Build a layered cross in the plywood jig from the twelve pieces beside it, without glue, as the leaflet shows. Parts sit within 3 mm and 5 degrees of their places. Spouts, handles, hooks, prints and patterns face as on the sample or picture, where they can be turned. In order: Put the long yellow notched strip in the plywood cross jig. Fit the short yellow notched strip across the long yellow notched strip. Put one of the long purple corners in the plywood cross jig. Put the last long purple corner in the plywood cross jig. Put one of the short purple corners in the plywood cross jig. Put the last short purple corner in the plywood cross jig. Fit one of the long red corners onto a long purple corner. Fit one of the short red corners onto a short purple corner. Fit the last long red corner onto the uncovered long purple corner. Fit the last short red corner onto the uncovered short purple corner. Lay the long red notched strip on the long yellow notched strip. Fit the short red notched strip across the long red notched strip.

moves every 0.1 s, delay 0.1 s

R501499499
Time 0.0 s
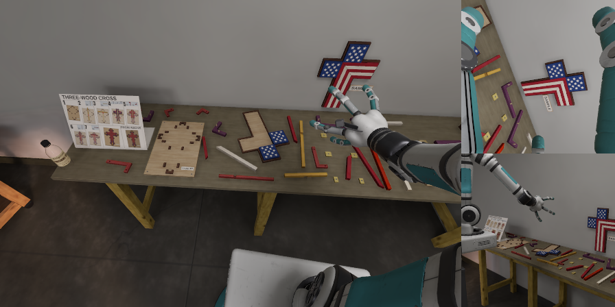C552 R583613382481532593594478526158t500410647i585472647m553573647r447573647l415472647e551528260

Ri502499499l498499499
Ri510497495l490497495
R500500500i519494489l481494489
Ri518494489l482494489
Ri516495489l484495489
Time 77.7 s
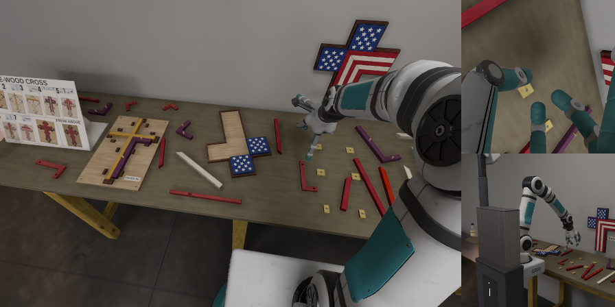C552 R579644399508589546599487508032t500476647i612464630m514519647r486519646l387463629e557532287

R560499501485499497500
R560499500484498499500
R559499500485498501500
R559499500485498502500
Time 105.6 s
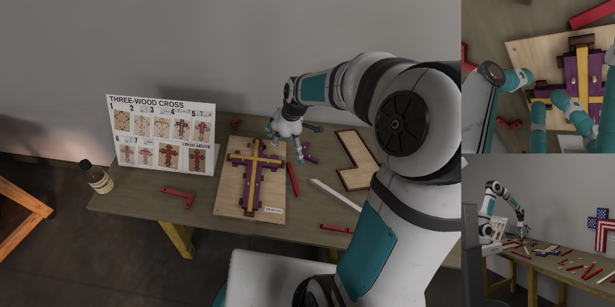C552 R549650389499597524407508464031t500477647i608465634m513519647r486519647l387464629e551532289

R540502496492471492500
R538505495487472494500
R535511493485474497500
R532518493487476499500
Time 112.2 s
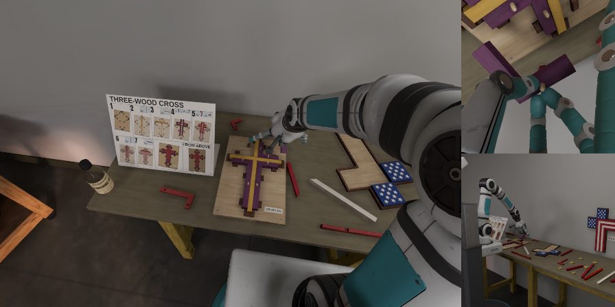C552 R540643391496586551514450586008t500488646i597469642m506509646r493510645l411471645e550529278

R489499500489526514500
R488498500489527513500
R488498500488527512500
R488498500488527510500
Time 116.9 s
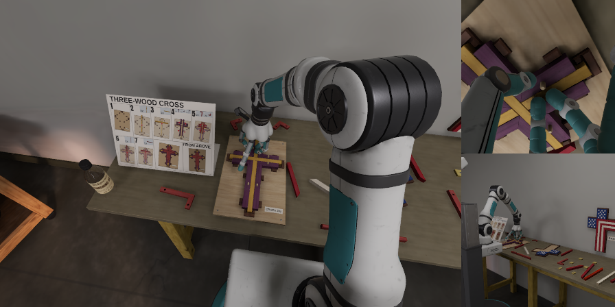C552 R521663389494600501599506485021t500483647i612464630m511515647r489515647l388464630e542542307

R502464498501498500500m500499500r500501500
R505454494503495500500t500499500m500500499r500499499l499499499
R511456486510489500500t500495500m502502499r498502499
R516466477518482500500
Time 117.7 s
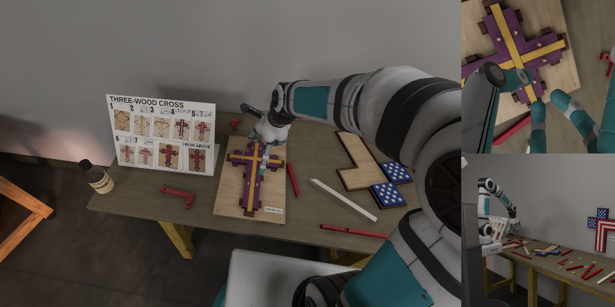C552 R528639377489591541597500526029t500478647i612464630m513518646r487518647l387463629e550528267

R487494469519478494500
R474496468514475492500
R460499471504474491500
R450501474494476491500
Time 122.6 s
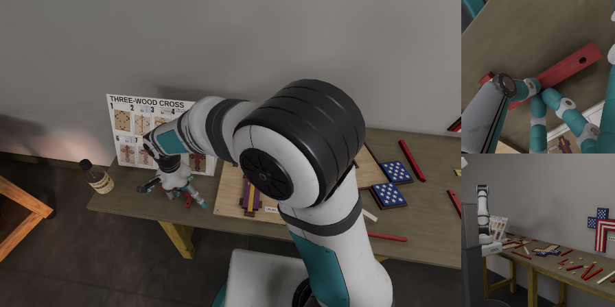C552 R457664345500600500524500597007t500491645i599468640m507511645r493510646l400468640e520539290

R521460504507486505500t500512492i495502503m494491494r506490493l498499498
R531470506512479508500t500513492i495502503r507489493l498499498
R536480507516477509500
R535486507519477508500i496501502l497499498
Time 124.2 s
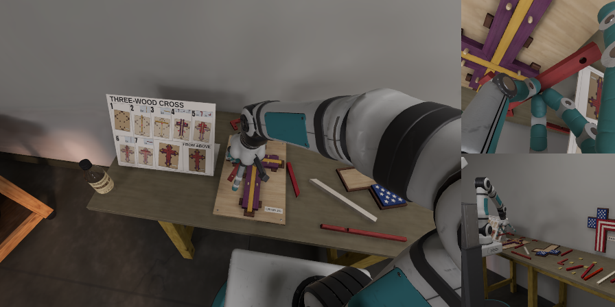C552 R512645362492598519410485540007t500491645i590471645m507510645r494510646l402468642e547528272

R529520510487480492500
R524527507491483495500
R514527503495490497500
R505521500
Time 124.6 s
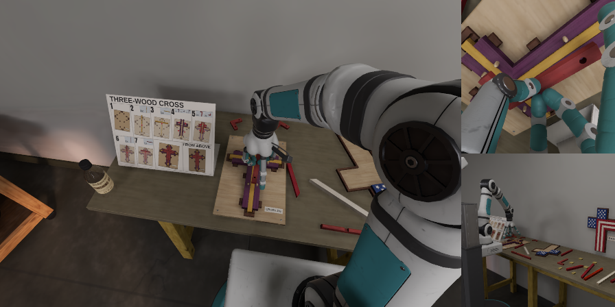C552 R524654365500600500401500515007t500491645i590471645m507510645r494510646l402468641e545532286

R500512499
hold
R501499499
hold
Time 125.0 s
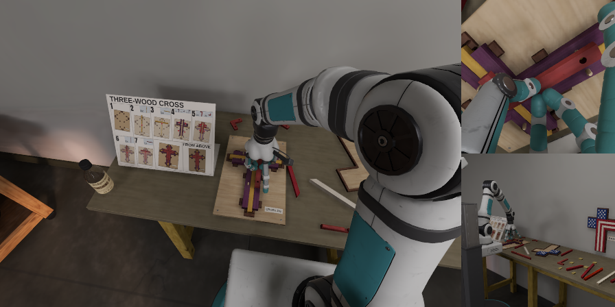C552 R524659365501600500401501514007t500491645i590471645m507510645r494510646l402468641e544533289

hold
R500500499
R500501499501500500500
R500502499
R501502499
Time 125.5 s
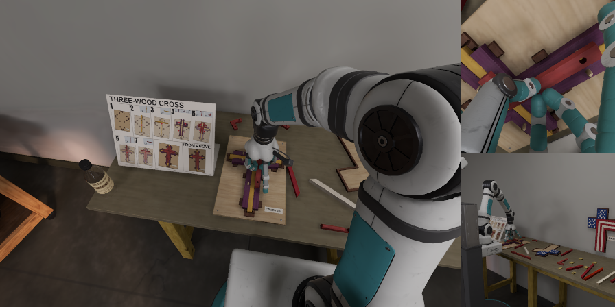C552 R524660365501600501401501514007t500491645i590471645m507510645r494510646l402468641e544533289

R501503499
R501504499
R500504499
R500504499
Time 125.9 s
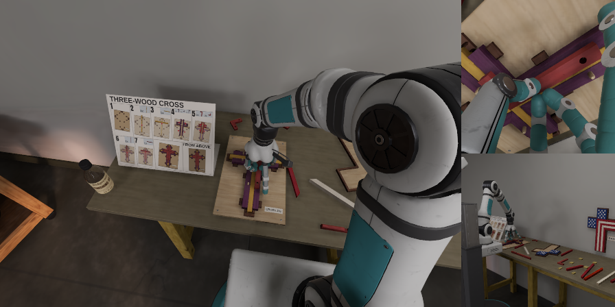C552 R524662365501600501401501514007t500491645i590471645m507511645r494510646l402468641e544533290

R501503499
R501502499
R501501499
hold
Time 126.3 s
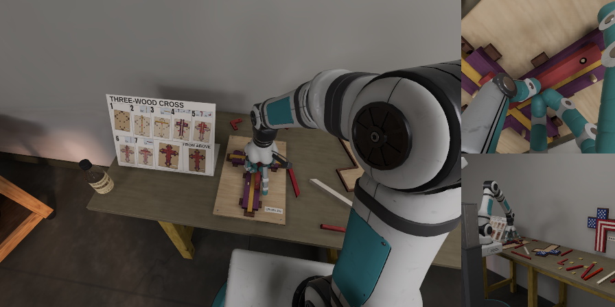C552 R524663365501600501401501514007t500491645i590471645m507511645r494510646l402468641e543533290

hold
R501499499
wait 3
Rt500512493i500499499r506490493l497499498
Rt500506496i508497495m497495497r503494496l496499497
Rt500497500i516495490m501500500r499500499l490497492
Rt500493501i517495489m503502501r497503500
Rt500492502i513496491r497503501
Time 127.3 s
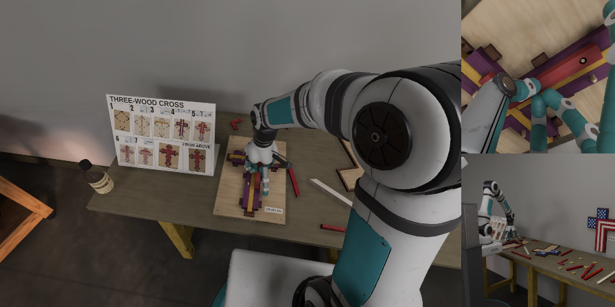C552 R524663365501600501401501514008t500490645i600468639m507510645r493510646l399467639e543533290

Ri508497494l494498495
Rt500498501i506498495
Rm500501500
hold
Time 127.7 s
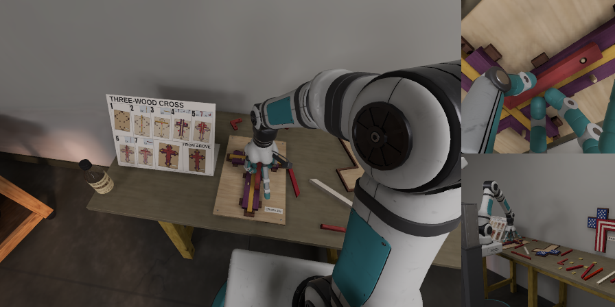C552 R524663365501600501401501514017t500483647i611464631m509513646r491513647l395466636e543533290

Rt500501499l496499497
hold
R500496499l496499497
R501489499l496499497
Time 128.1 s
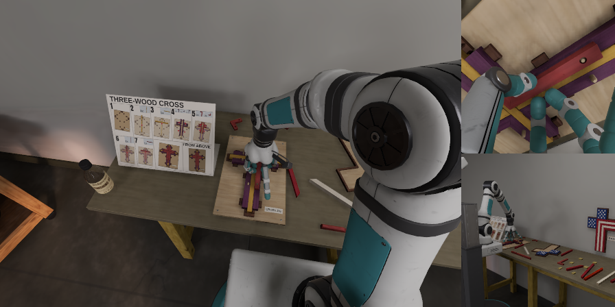C552 R524662365501600501401501514016t500484646i612464629m509513646r491513647l392465634e543533290

R500478502501502500500l496499496
R498467509503505501500l496499496
R496463519508509503500t500497500m502502500r498503500
R494471529516513506500t500493500m504505500r496505500l498499498
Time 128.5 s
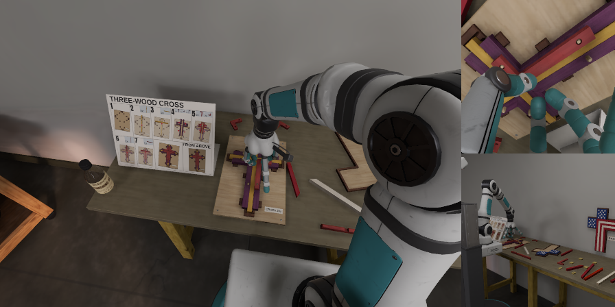C552 R523650370499600506402498521018t500483646i612464629m510513646r490514647l391465632e545531284

R491481536522516509500
R491489538524517511500l497499497
R490493540523517512500
R489496545519518514500
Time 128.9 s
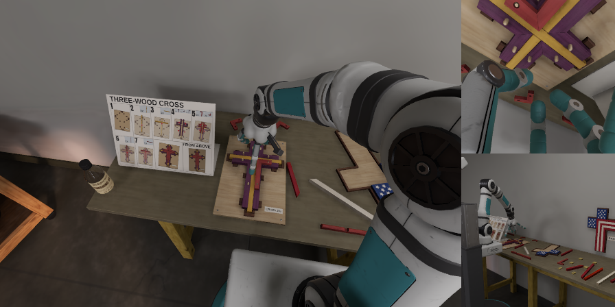C552 R518644388490591539412473540029t500477646i612464629m513518646r487518647l391465633e546530281

R488498550512520514500
R487500555500521512500
R487501554490520509500
R489504546484517505500
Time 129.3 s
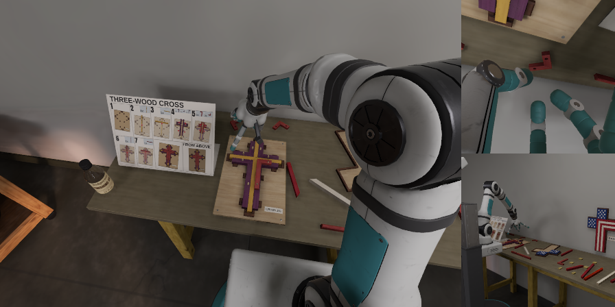C552 R512644410488589545434460563029t500477646i612464629m513518646r487518647l391465633e542536297

R491505537482514502500
R493505531482512501500
R494506527485511500500
R494508526486510499500
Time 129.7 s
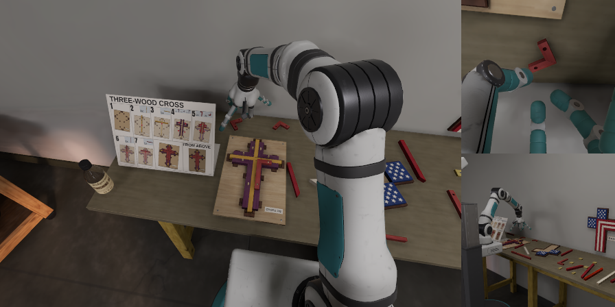C552 R508647424494597521448479583029t500477646i612464629m513518646r487518647l391465633e537551318

R494513524487510499500
R495526522491509499500
R496534517495507500500
R498530509498504500500
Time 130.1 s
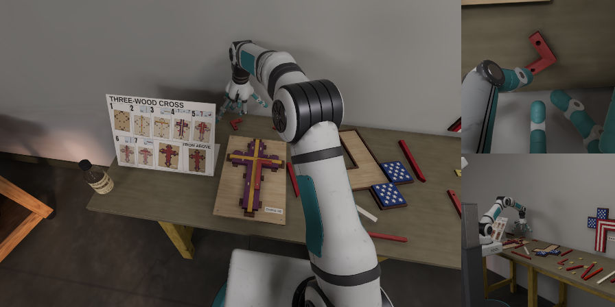C552 R506658433497600507460493591029t500477646i612464629m513518646r487518647l391465633e533570333

R500520502
R501508499
hold
R501499499
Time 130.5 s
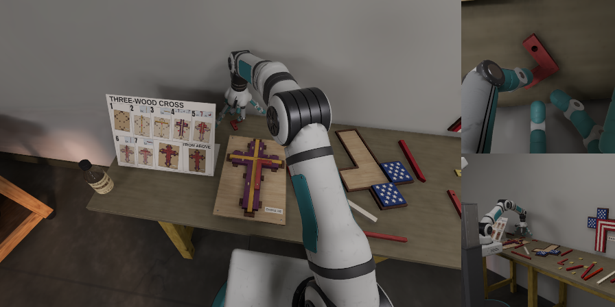C552 R506663434497600507461493592029t500477646i612464629m513518646r487518647l391465633e532573335

hold
R501500499
R500505499
R500511499
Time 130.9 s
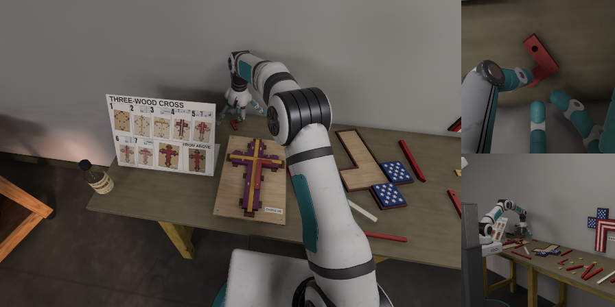C552 R506665434497600507461493592029t500477646i612464629m513518646r487518647l391465633e532573335

R500512499
R501509499
R501505499
R501503499
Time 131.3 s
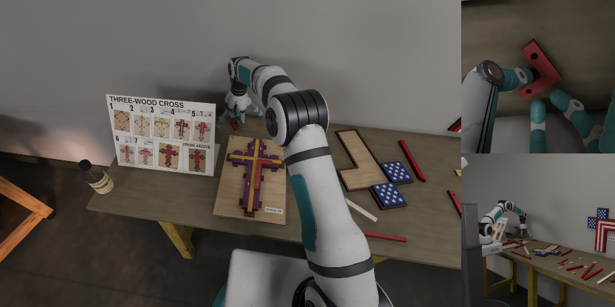C552 R506669434497600507461493592029t500477646i612464629m513518646r487518647l391465633e532575336

hold
hold
Rt500502500m499498500r502498500
Rt500504500m497496500r503496500
Rt500504500r503496500
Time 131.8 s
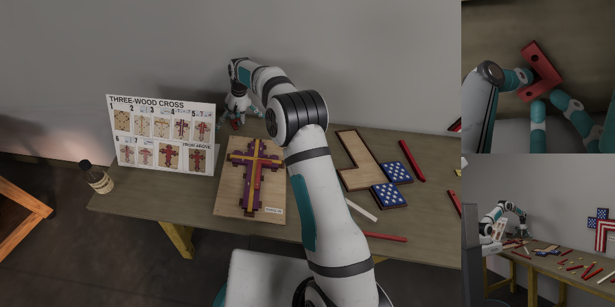C552 R506670434497600507461493592026t500479646i612464629m512517647r488517647l391465633e532575336

Rt500504500m497496500r503495500
Rt500504500m497496500r503495500
Rt500504500m497496500r503495499
Rm497496500r502497499
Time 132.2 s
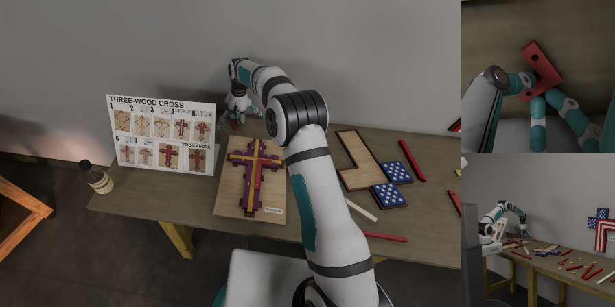C552 R506670434497600507461493592016t500483647i612464629m509512647r491512647l391465633e532575336

Rt500501499m499499499
Rt500507496i498501502m497495496r504494496l498499498
Rt500511493i494502505m495492494r506491494l501500501
Rt500506497m498496498r503495498l502501502
Rt500502499i494502505m499498499r502497498
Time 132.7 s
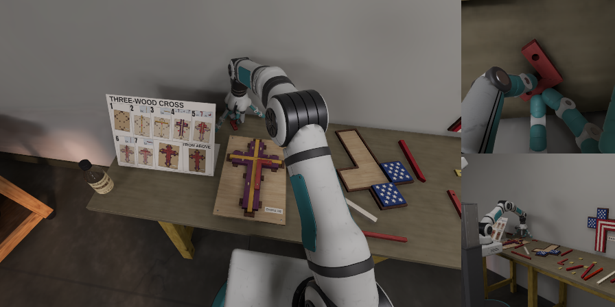C552 R506669434497600507461493592007t500488644i609465632m507509645r494509645l392465633e532575336

Rt500501500i495501504m498498499
Rt500502499i495501504r502497497l501500501
Rt500503499i495501503m497497498r503496498l502500501
Rt500504498i496502503m497496497r504495497
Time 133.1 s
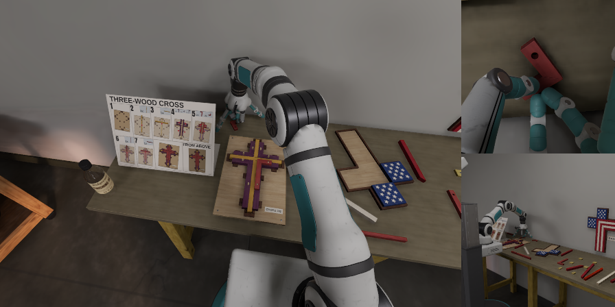C552 R506669434497600507461493592007t500488644i603466637m507509645r494509645l393465635e532575336

R501498498t500505498i496502503m496495497l502500501
R501496498t500505497i496501502m496495496r504494496l505502504
R500494499t500506496i496501502r505493495l506502504
R500493499t500507496i496501502m495494496l506502504
